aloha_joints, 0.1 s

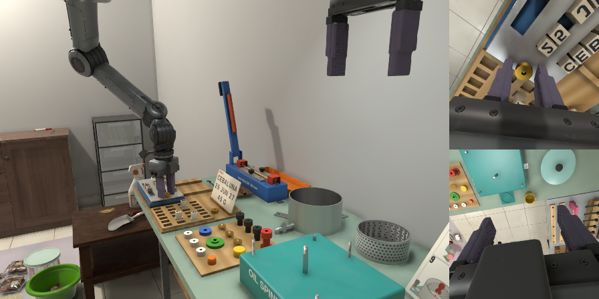R joints -27 118 4 127 -55 5 137, 340 -412 460, 0 0 -100, 0 -100 0, 94. L joints -5 43 -44 84 -36 -42 18, 236 307 55, 0 0 -100, 88 47 0, 34. Torso joints 733. Base. Camera -26 -740 455, 41 88 -23, 90 -43 -2
[-0.080, 0.751, -0.771, 1.473, -0.623, -0.737, 0.316, 0.36, -0.473, 2.062, 0.068, 2.217, -0.957, 0.094, 2.383, 1.00, 0.733, 0.000, 0.000, 0.000]

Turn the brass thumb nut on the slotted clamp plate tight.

[-0.176, 0.679, -0.598, 1.473, -0.628, -0.793, 0.657, 0.36, -0.473, 2.062, 0.069, 2.218, -0.957, 0.094, 2.384, 1.00, 0.733, 0.000, 0.000, 0.000]
